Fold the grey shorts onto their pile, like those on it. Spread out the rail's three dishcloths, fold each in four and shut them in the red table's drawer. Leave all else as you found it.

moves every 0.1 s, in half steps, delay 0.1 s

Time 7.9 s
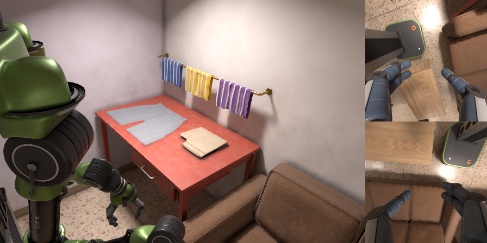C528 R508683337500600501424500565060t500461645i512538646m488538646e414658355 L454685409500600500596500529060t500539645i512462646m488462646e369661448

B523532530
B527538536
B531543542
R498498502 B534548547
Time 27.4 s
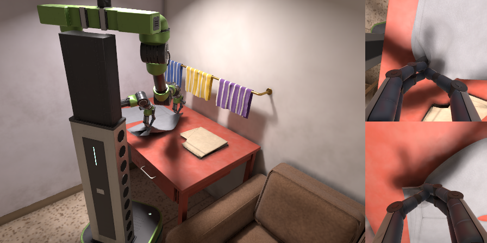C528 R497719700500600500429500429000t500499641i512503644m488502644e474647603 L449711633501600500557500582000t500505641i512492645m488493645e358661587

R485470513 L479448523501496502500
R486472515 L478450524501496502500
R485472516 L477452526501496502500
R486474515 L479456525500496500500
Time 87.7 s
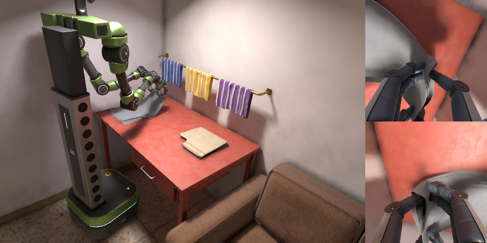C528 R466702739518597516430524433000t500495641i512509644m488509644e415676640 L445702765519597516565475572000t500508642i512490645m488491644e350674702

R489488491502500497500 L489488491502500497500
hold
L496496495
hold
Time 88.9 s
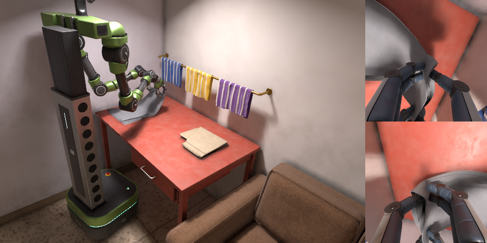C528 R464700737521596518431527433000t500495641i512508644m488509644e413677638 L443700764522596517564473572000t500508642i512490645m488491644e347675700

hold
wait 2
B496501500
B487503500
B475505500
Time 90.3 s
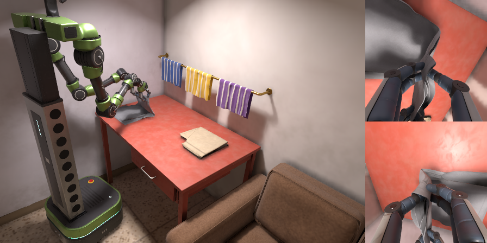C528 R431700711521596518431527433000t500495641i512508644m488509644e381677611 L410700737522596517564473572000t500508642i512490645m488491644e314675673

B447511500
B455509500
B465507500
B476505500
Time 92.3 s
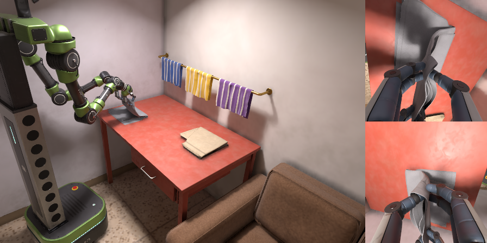C528 R408700691521596518431527433000t500495641i512508644m488509644e357677591 L387700717522596517564473572000t500508642i512490645m488491644e291675654

R473516475504500493500 L473518475506500494500
R468522472507500493500 L468520472507500493500
R466528468508500491500 L465526470507500493500
R464532467507500490500 L463532469508500491500m500513495
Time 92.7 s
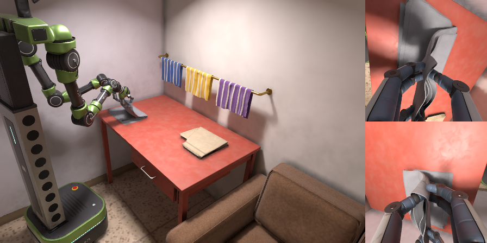C528 R403704687525595521432532434000t500495641i512508644m488509644e353679582 L382704713525594521563468571000t500508642i512490645m488491644e282678648

R463534469507500490500 L465536470508500491500
R467536471507500490500 L467538471508500491500
R469540475508500491500 L469538475508500491500t500483491m500513494
R470542476508500491500 L470542476507500493500
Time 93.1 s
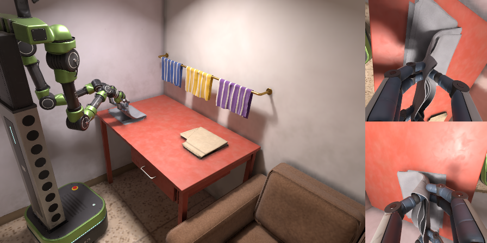C528 R398709682530592524434538436000t500495641i512508644m488509644e351680574 L377709708530592525561462569000t500508642i512491645m488492644e274679644

R472544477507500493500 L472544477506500492500
R474544478506500492500 L474546478506500492500
R475548479506500492500 L475548479506500492500
R477550480506500492500 L477550480507500493500
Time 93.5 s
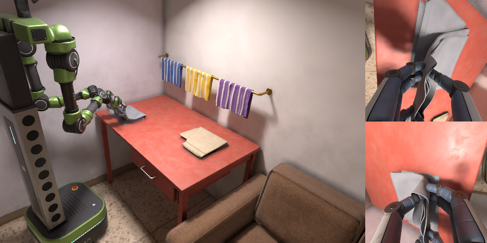C528 R393717679535589528436544437000t500495641i512508644m488509644e349680567 L372717705534590528559456568000t500508643i512491645m488492644e265680639

R480550482506500494500 L479550484506500494500
R483548486506500494500 L481548485504500493500
R486542488505500496500 L486540488504500493500
R488534492503500495500 L489536491503500495500
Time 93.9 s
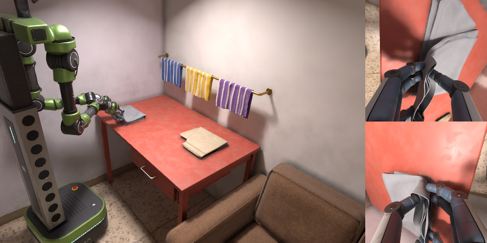C528 R390726676538587531438549439000t500495641i512508644m488509644e349680562 L369726702538587531557451566000t500508643i512491645m488492644e259680636

R491526492502500497500 L493526493
R494518494 L493518496502500497500
hold
R498504499 L497504498
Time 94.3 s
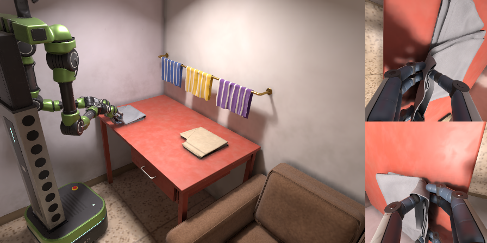C528 R388731675540585533439552440000t500495641i512508644m488509644e349680561 L367731701540585533556448565000t500508643i512491645m488492644e257680635

hold
hold
hold
R494500494499500502500t500514493i500488495 L496500495498500503500
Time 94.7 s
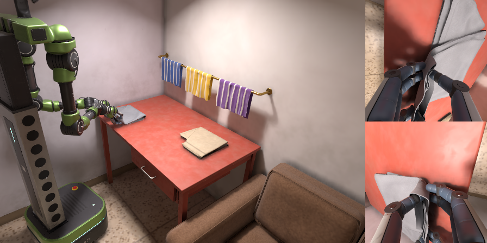C528 R388732675540585533439552440000t500495641i512508644m488509644e349680561 L367732701541585533555448565000t500508643i512491645m488492644e257680635

R491500492497500505500t500505497i500496498m500495497 L491502492496500507500t500492496i500506497m500505498
R488502490496500507500t500488502i500510501m500510501 L488502490494500508500t500509501i500491500m500490501
R486502488494500508500t500475504i500520502m500520502 L486502488494500508500t500521503i500481502m500480502
R486502488493500507500t500473504i500522502m500522502 L486502488493500507500t500523503i500479502m500479502
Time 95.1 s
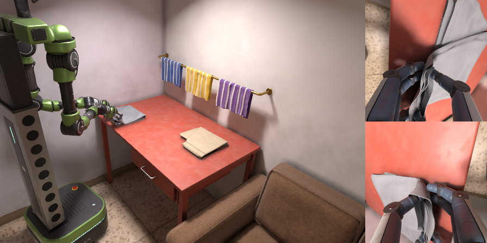C528 R387732673538587531438549439005t500491642i512512644m488512644e349680560 L366732700538587531557452566008t500512643i512487645m488487645e257680635

R486502488493500507500t500482503i500515502m500515502 L488502490493500507500i500485501
R488502490493500507500t500493501i500506501m500506501 L488502490493500507500t500507500i500494500m500494500
R488502490494500508500 L488502490494500508500t500501500
R488502490494500508500 L488502490496500507500
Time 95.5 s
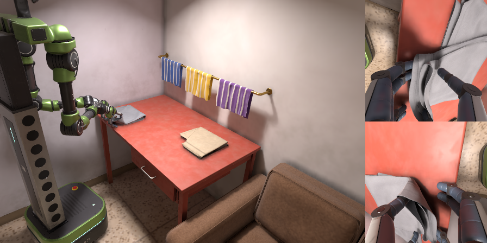C528 R384733671533590527435543437044t500469646i512530647m488530647e349680560 L363733698533591527560458568045t500532645i512470646m488470646e256680635

R486502488496500507500 L486502488496500507500
R486500488496500507500 L487500487493500507500
R488498490493500507500 L488498490493500507500
R488498490493500507500 L488498490493500507500
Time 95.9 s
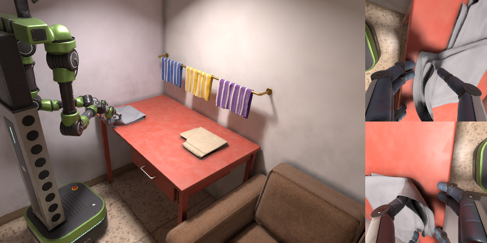C528 R382733669529593524434538435044t500469646i512530647m488530647e349679559 L361733696529593524561463570044t500531645i512470646m488470646e255679635

R487498491493500507500 L488498490494500508500
R488498490494500508500 L488498490494500508500
R488498490494500508500 L488498490494500508500
R488498490494500508500 L486498488493500507500
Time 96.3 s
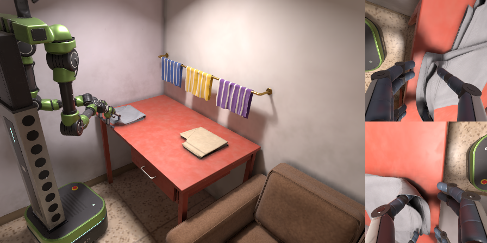C528 R380733668525595521432533434044t500469646i512530647m488530647e349679559 L359733694525595521563468571044t500531645i512470646m488470646e255679635

R486500488493500507500 L486498488493500507500
R486498488493500507500 L486500488494500508500
R488498490494500506500 L488498490496500507500
R491492492497500505500 L491492492497500505500
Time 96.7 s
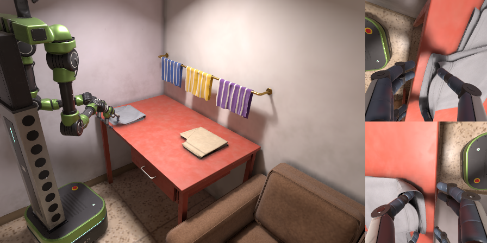C528 R378733666521596517431527433044t500469646i512530647m488530647e349679559 L356733692520596517564474572044t500531645i512470646m488470646e255679635

R494486494498500503500 L494486494
R496476495498500503500 L495478497498500503500
R496468495498500503500 L495468497498500503500
R495460497497500505500 L497458498497500505500
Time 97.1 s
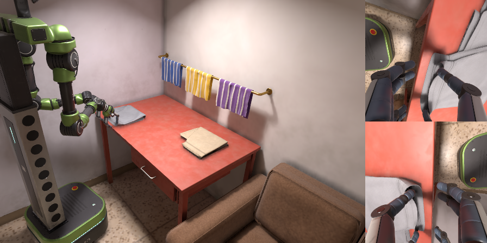C528 R377731665519597515430524433044t500469646i512530647m488530647e349679559 L355731691518597515565476572044t500531645i512470646m488470646e255679635

R497454498497500505500 L498452496495500504500
R500450500496500507500 L500450500494500506500
R506448502494500506500 L502450504494500506500
R517450504494500506500 L507452514494500508500
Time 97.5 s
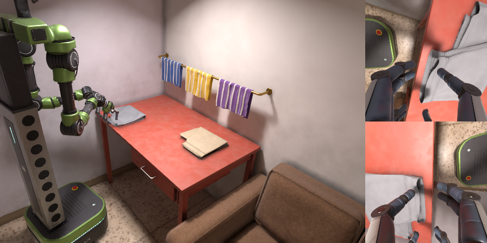C528 R377723665515598513429520432044t500469646i512530647m488530647e349680560 L355723691515598512565480573044t500531645i512470646m488470646e257680635

R527454506494500506500 L512454525494500508500
R538460511494500508500 L520458535494500508500
R544464513494500508500 L524464540496500507500
R545472515496500507500 L524472540496500507500
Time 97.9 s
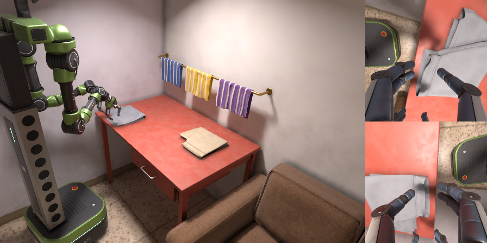C528 R382715666511599509429514431044t500469646i512530647m488530647e349680565 L358715696511599509566486574044t500531645i512470646m488470646e264680639

R540478512495500504500 L520478535
R532484509 L515484529498500503500
R523488505 L511488519
L507492512
